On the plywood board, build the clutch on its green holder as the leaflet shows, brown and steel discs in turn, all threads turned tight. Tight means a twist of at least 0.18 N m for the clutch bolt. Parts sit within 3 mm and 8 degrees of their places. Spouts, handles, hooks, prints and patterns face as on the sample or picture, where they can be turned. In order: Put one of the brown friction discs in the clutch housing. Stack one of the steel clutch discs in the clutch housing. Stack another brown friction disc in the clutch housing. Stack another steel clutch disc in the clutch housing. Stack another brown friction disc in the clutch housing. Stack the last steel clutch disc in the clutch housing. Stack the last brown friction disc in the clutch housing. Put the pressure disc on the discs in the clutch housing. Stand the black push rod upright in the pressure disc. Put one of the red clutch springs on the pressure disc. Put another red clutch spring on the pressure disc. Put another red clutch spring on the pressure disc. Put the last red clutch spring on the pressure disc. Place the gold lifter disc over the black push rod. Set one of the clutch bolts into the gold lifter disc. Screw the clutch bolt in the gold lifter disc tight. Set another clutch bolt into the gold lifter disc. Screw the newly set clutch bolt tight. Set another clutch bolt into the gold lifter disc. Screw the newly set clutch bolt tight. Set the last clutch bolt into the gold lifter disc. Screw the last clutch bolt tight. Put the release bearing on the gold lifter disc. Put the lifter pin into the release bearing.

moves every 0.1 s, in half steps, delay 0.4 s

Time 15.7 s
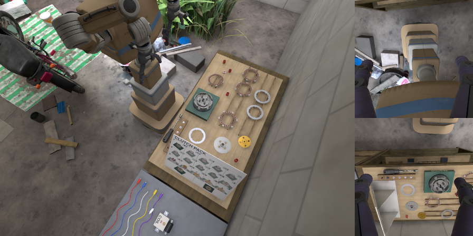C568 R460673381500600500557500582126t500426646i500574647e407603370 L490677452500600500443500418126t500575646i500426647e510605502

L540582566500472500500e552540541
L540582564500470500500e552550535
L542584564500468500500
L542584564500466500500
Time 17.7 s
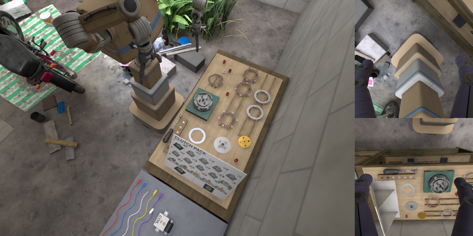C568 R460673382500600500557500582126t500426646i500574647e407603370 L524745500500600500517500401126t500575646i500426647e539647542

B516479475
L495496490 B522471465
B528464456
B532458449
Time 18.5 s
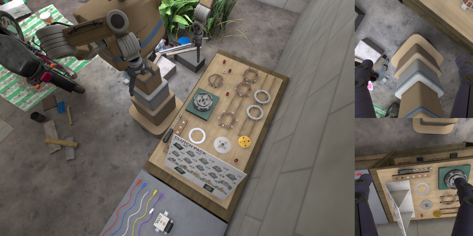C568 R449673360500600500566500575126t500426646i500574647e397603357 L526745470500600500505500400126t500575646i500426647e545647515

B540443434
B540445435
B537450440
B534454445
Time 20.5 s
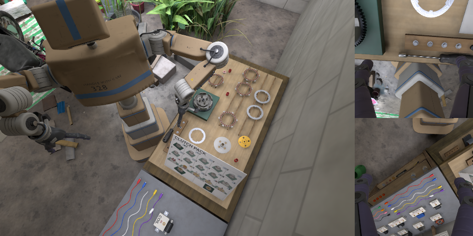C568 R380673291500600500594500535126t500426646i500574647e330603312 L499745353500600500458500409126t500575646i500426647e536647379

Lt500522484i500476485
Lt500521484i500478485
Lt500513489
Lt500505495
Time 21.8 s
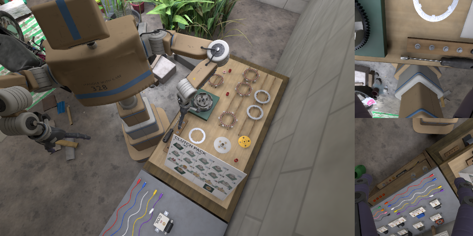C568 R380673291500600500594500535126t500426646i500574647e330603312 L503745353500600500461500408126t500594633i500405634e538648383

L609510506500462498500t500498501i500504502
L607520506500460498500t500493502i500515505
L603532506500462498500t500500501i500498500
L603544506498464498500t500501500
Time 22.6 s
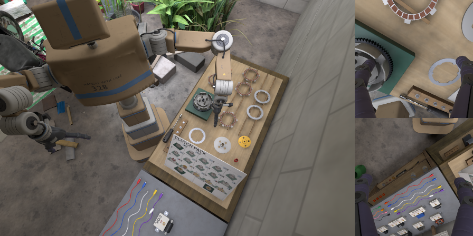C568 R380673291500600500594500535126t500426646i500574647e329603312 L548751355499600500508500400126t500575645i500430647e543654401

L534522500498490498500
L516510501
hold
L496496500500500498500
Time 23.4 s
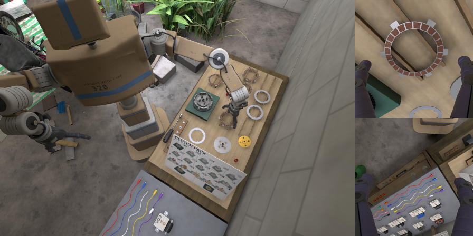C568 R380673291500600500594500535126t500426646i500574647e329603312 L573766356499600500534500406126t500578644i500423645e540665389

L498528504
L500524502
L498518502
L496512502
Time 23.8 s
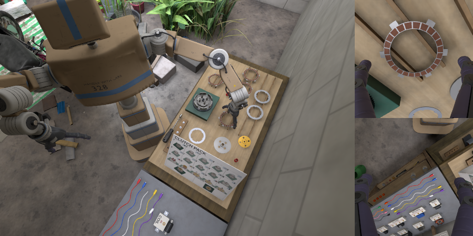C568 R380673292500600500594500535126t500426646i500574647e329603312 L573767356500600500535500406126t500578644i500423645e540665389

L496506502
hold
hold
hold
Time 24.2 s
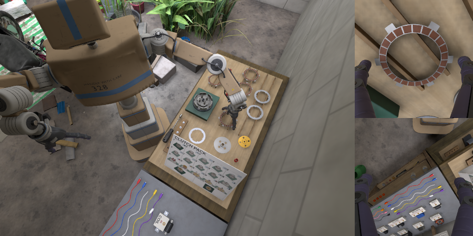C568 R380673291500600500594500535126t500426646i500574647e329603312 L574773356500600500534500406126t500578644i500423645e538670386

hold
hold
L494492502
L492490502
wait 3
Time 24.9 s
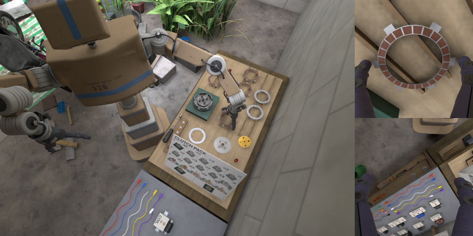C568 R380673291500600500594500535126t500426646i500574647e329603312 L574774356500600500534500406126t500578644i500423645e538671386

L498498502
L500500504
hold
L498496502
hold
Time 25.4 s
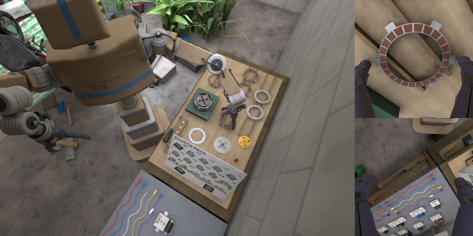C568 R380673291500600500594500535126t500426646i500574647e329603312 L573773356500600500534500406126t500578644i500423645e538670387

hold
Lt500493501i500506501
Lt500491501
Lt500492501i500504501
Lt500495501i500506501
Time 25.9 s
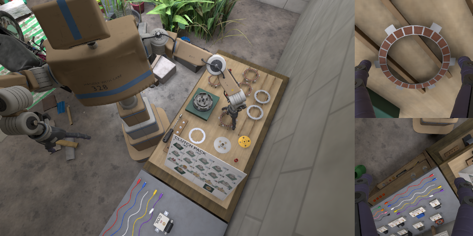C568 R380673291500600500594500535126t500426646i500574647e329603312 L574774357500600500534500406126t500576645i500425646e538671386

Lt500499501i500507502
Lt500496503i500513504
Lt500492503i500515504
Li500512503
Lt500490503i500512503
Lt500490502
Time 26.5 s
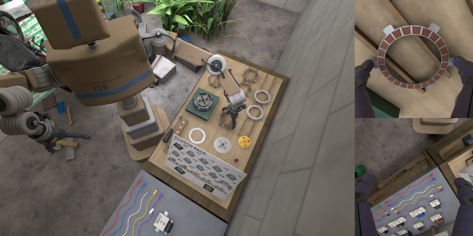C568 R380673291500600500594500535126t500426646i500574647e329603312 L574774357500600500534500406125t500570646i500429646e538671386

hold
L496494502t500491502
L496486502
L494472502
L492450504
L486432509
L467424524500496500500
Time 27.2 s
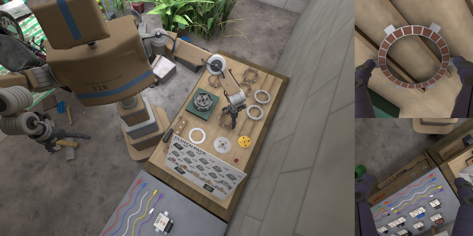C568 R380673291500600500594500535126t500426646i500574647e329603312 L574773357500600500534500406123t500570646i500430647e538671386

L446428539500494500500
L431434550500492500500
L425442554502492502500
L421452557502490502500
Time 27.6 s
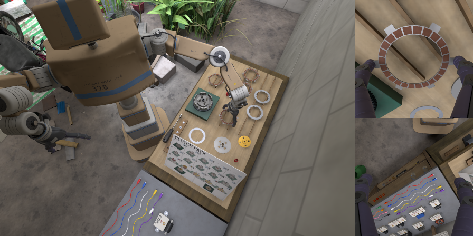C568 R380673291500600500594500535126t500426646i500574647e329603312 L572763358500600500535500406123t500570646i500431647e541664392

L419464559502490502500
L415478561500490502500
L413490563500492502500
L419496559502492502500
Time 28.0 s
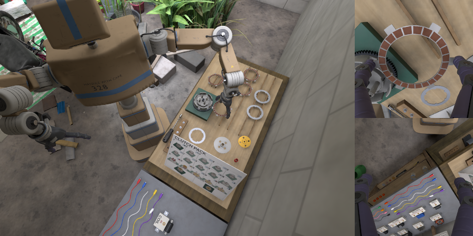C568 R380673292500600500594500535126t500426646i500574647e329603312 L559751368501600500540499408123t500570646i500431647e544656411

L431500550502494502500
L448504537502496502500
L465504524
L483500513500498502500
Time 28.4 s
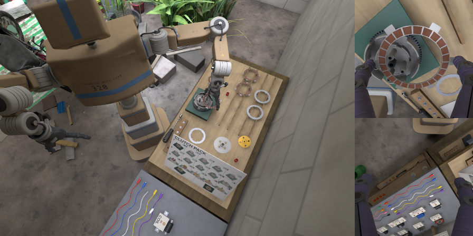C568 R380673292500600500594500535126t500426646i500574647e330603312 L542747380501600499546499411123t500570646i500430647e542657428

L492498504
L496498502500500502500
hold
hold
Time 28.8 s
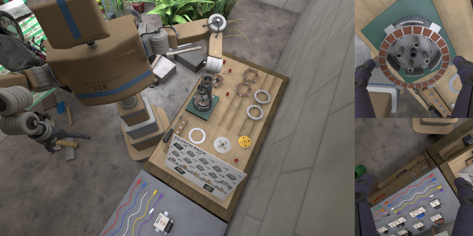C568 R380673292500600500594500535126t500426646i500574647e330603312 L533748386501600500548499412123t500570646i500431647e540659434

hold
hold
hold
L498498500
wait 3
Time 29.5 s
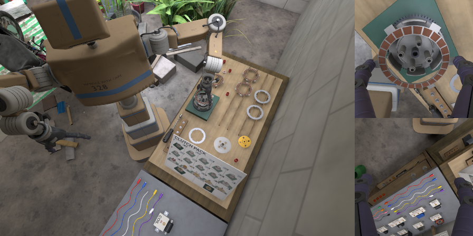C568 R380673292500600500594500535126t500426646i500574647e330603312 L533748387500600500548500412123t500570646i500431647e540659435

L498510502
L498524500
L498536500
L498536500
L498530500
L498520500
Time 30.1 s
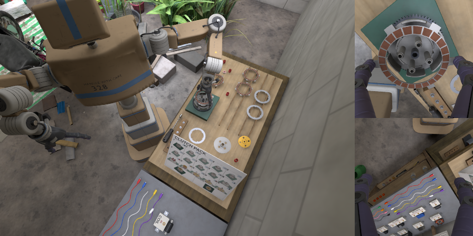C568 R380673292500600500594500535126t500426646i500574647e330603312 L533749387500600500548500412123t500570646i500431647e540659435

L498516500
L496516500
L496518502
L498516502
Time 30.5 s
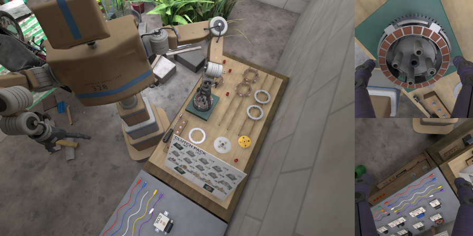C568 R380673291500600500594500535126t500426646i500574647e330603312 L533757386500600500548500412123t500570646i500431647e541659431

L498516500
L498514500
L498508502
hold
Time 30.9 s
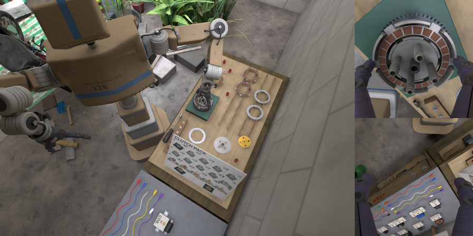C568 R380673292500600500594500535126t500426646i500574647e330603312 L533761386500600500548500412123t500570646i500431647e541660429

hold
hold
Lt500493502i500510503
Lt500498501i500503501
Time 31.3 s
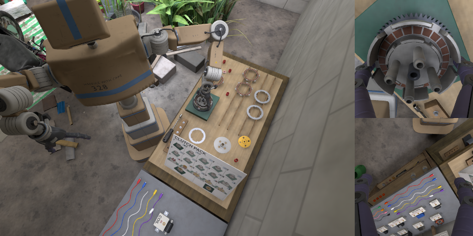C568 R380673291500600500594500535126t500426646i500574647e330603312 L533765386500600500548500412123t500570646i500431647e542660428

Lt500501500i500499500
Lt500503500i500497500
Lt500505499i500495499
Lt500513494i500487494
Lt500510495i500490495
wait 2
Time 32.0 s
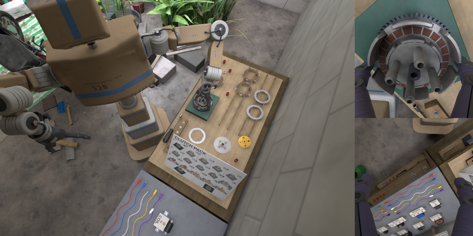C568 R380673291500600500594500535126t500426646i500574647e330603312 L533765386500600500548500412126t500572646i500428647e542660428

Li500499499
hold
hold
hold
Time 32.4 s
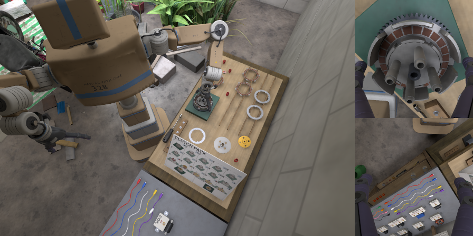C568 R380673292500600500594500535126t500426646i500574647e330603312 L533765386500600500548500412126t500584641i500417642e542660428

hold
L496484500t500487505i500512505
L496468500
L498448500t500489504
L498430496i500510502
L493420480500504500500i500514501
L488426459502508500500t500498500i500513500
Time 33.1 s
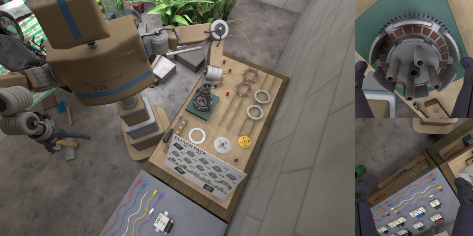C568 R380673291500600500594500535126t500426646i500574647e330603312 L533764386500600500548500412126t500581642i500419642e542660428

L482456429502514500500t500493500i500510500
L479486405502520500500t500489500
L476504395500524500500t500490500
L474512397500526500500t500496501i500506501
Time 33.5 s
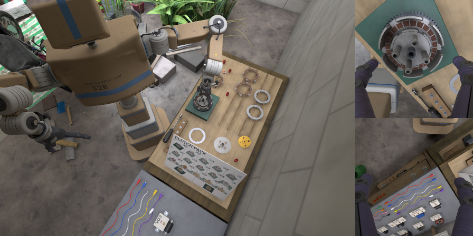C568 R380673292500600500594500535126t500426646i500574647e330603312 L532751385500600499547499412120t500570646i500434647e541659432

L475526403498528500500t500490502i500524500
L477538407498528498500t500499500i500499500
L477546411498526498500t500499499i500494500e476516397
L479548415498526500500i500488499
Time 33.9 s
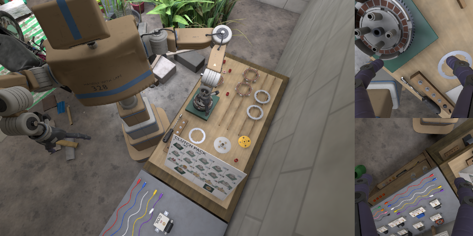C568 R380673291500600500594500535126t500426646i500574647e330603312 L528747364500600501534501406099t500559646i500444646e544657413

L482546421498522500500
L482540431498518500500
L485530447498512498500i500499500
L490518468498506498500
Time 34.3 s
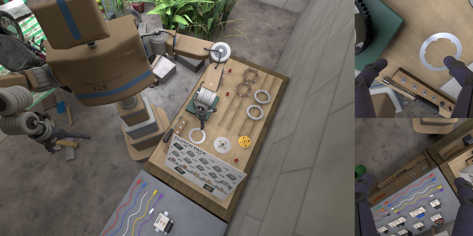C568 R380673292500600500594500535126t500426646i500574647e330603312 L524756345500600501514501401092t500556647i500447647e541659390

L495508486
hold
hold
hold
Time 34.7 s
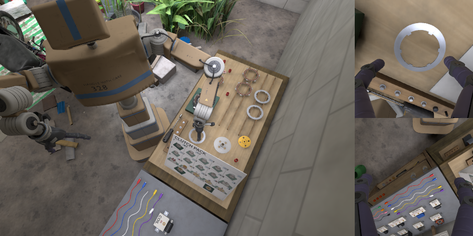C568 R380673291500600500594500535126t500426646i500574647e329603312 L521764332500600501503501400095t500556646i500445646e534664375

hold
hold
L500514498
L500532498500502500500
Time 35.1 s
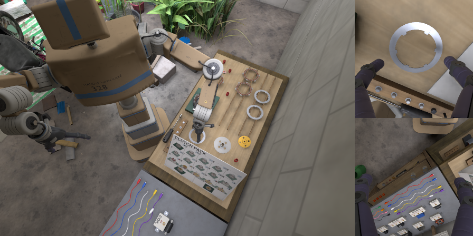C568 R380673291500600500594500535126t500426646i500574647e329603312 L520765330500600500502500400095t500556646i500444647e533665373

L500538498
L498534498
L498526500
L498516500
hold
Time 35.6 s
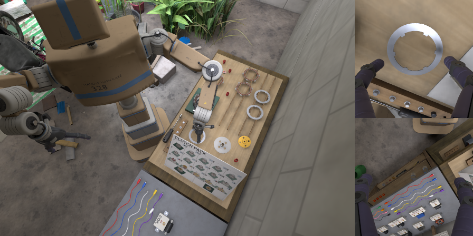C568 R380673291500600500594500535126t500426646i500574647e329603312 L521769330500600500502500400095t500556646i500444647e532667372

L498500502
hold
Li500501500
Lt500495500i500505500
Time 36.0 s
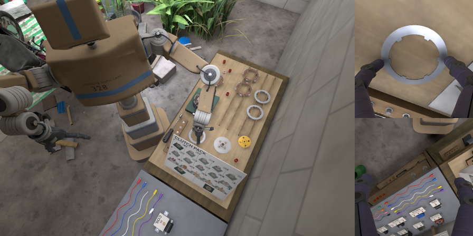C568 R380673291500600500594500535126t500426646i500574647e329603312 L521774329500600500502500400095t500556646i500444647e530671371

hold
Li500506500
Li500506500
Lt500497500i500507501
Li500507501
Lt500499500
Lt500494501i500515501
Lt500488500i500522499
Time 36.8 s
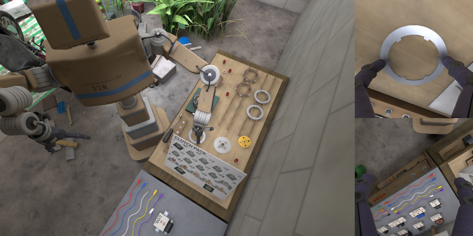C568 R380673291500600500594500535126t500426646i500574647e329603312 L521775329500600500502500400089t500553646i500447646e530671371

Lt500487500i500523499
Li500522499
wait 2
L500486500
L500470502
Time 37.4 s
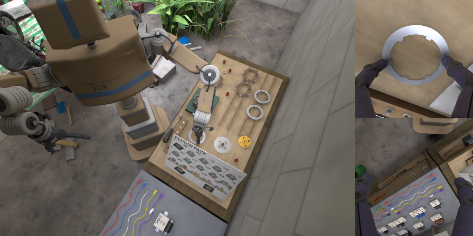C568 R380673291500600500594500535126t500426646i500574647e330603312 L521775329500600501502501400086t500552646i500450646e530671371

L500442508498498500500
L501422520500496500500
L507420550500488500500
L512430579500482500500
L518442599502476500500
L518450603502474502500e531472594
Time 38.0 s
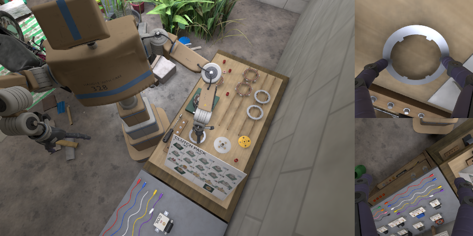C568 R380673291500600500594500535126t500426646i500574647e329603312 L521771329500600500502500400086t500553646i500451647e532667373

L518452605502472502500
L518456607502470500500
L518472611502470500500
L518486613502472500500
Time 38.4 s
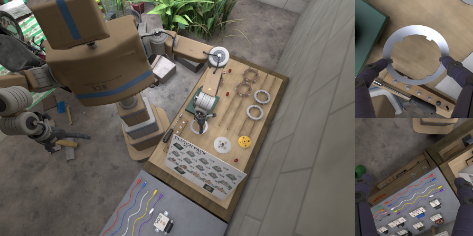C568 R380673292500600500594500535126t500426646i500574647e329603312 L524755343501600499514499401086t500553646i500451647e540660388

L518496607502478500500
L515500593502482500500
L510502574502486500500
L507502548500492500500
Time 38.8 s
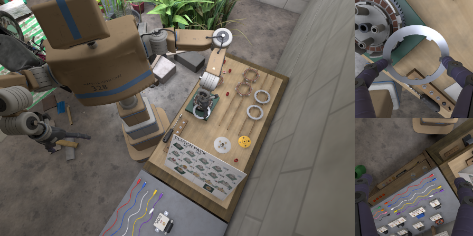C568 R380673292500600500594500535126t500426646i500574647e329603312 L528747365500600499534499406086t500553646i500451647e544656411

L501500524
hold
L498496500502500500500
L498496500
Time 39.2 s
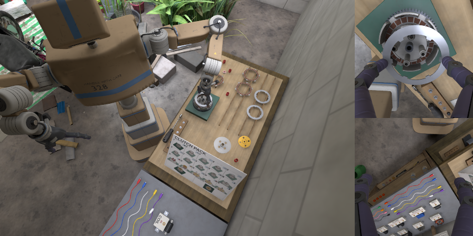C568 R380673292500600500594500535126t500426646i500574647e330603312 L532747383500600500546500411086t500553646i500451647e541658432

hold
L498500502
L498512500
L498526500
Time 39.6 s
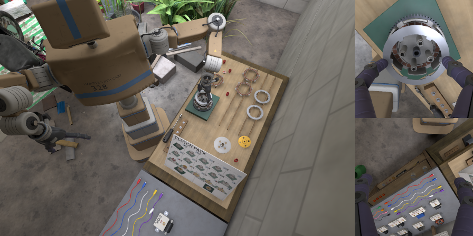C568 R380673291500600500594500535126t500426646i500574647e330603312 L532748387500600500548500412086t500553646i500451647e540658435

L498534498
L498532500
L498526500
L498522502
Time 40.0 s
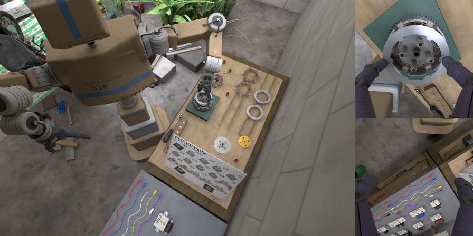C568 R380673292500600500594500535126t500426646i500574647e330603312 L532749387500600500548500412086t500553646i500451647e540658435

L496520502
L496518502
L498516500
L498516500
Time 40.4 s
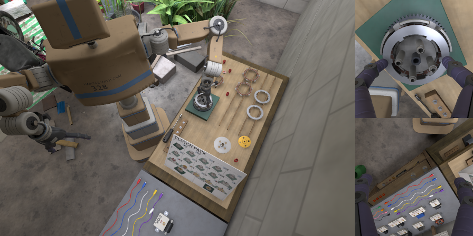C568 R380673291500600500594500535126t500426646i500574647e330603312 L533756387500600501548501412086t500553646i500451647e541659432

hold
hold
hold
hold
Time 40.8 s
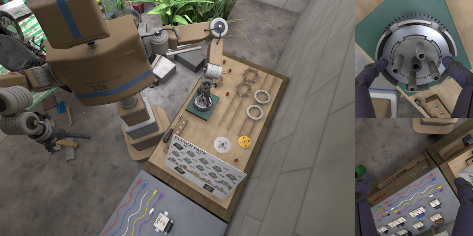C568 R380673292500600500594500535126t500426646i500574647e330603312 L533761387500600500548500412086t500553646i500451647e541660430

hold
Lt500488500i500519499
L498498502t500495501i500508501
Lt500502500i500497500
Lt500505500i500492500
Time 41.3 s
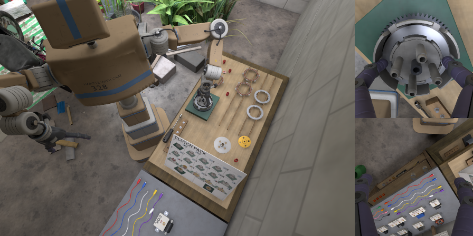C568 R380673292500600500594500535126t500426646i500574647e330603312 L533762387500600500548500412086t500553646i500451647e541660429

Li500491500
Lt500505499i500491499
Li500497499
hold
Lt500501500i500501500
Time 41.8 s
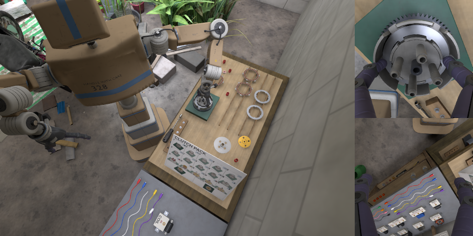C568 R380673292500600500594500535126t500426646i500574647e330603312 L533762387500600500548500412089t500554646i500449647e541660429

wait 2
Li500501500
Lt500499500
L498490500t500513499i500488500
L496478500t500523496i500480499
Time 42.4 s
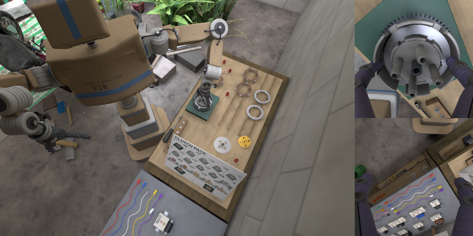C568 R380673292500600500594500535126t500426646i500574647e330603312 L533763387500600500548500412100t500559646i500442646e541660429

L496456500t500520496
L498434500t500509498i500491498
L505430512500492500500t500501501
L514442531498480500500t500498502e479500553
L521466545498472498500
L523492553498466498500t500498501
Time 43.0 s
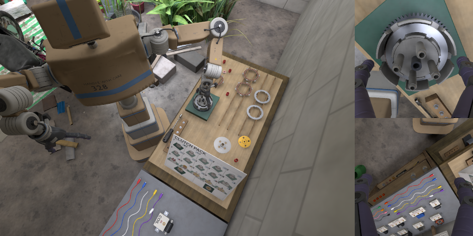C568 R380673291500600500594500535126t500426646i500574647e330603312 L532760387500600500548500412126t500576644i500428646e541659431

L525508551498462498500e477492547
L525514547498460498500e478490539
L520512543496462498500
L518512543496462498500
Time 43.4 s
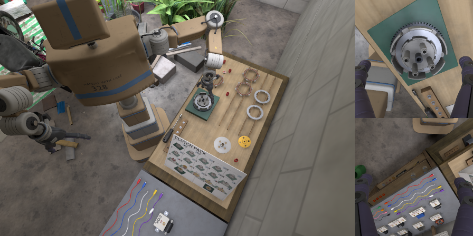C568 R380673292500600500594500535126t500426646i500574647e330603312 L535747392501600498558498418126t500579644i500423645e537659442

L518512543496462498500
L520512541496462498500
L518510537496462498500
L518510537496462498500
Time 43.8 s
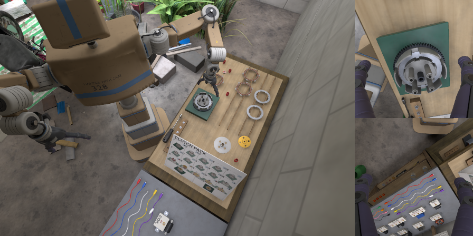C568 R380673292500600500594500535126t500426646i500574647e330603312 L540749400502600497575497434126t500578644i500423645e532658451

L518512537494462498500
L518512539494462498500e475508525
L516510539494462500500e477514521
L516512539494462500500
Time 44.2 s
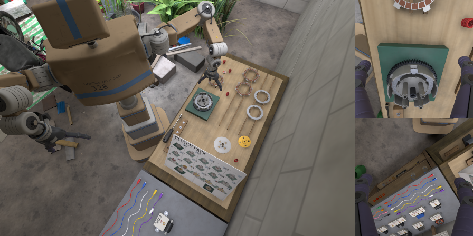C568 R380673292500600500594500535126t500426646i500574647e330603312 L545753410504600495592494461126t500578644i500423645e527657458

L518512539494464500500
L520512541494462500500
L520512541494462500500
L520514543494462500500
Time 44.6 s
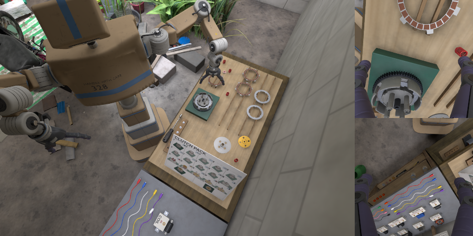C568 R380673292500600500594500535126t500426646i500574647e330603312 L550756417506600492599493488126t500578644i500423645e522659463

L523514547494462500500
L525516551494462500500
L523518547494468500500e486524509
L516518535496478500500e490530505
